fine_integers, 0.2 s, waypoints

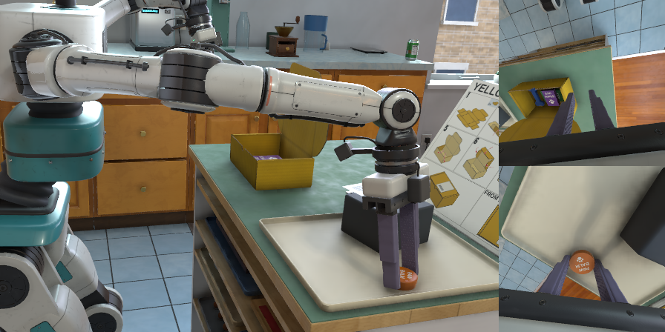R 604 -539 20, 12 -17 -98, 82 57 0, 50. L 423 176 155, 25 -23 -94, -1 97 -24, 30. Base. Camera 187 -1207 433, 22 92 -32, 97 -22 6
60382,-53939,2022,13639,26210,-1496,5032,42322,17586,15470,-609,28677,-3518,2981,0,0,0

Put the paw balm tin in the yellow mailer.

60380,-53939,3022,13628,26200,-1481,4561,42324,17586,15470,-610,28677,-3523,2981,0,-2,-4
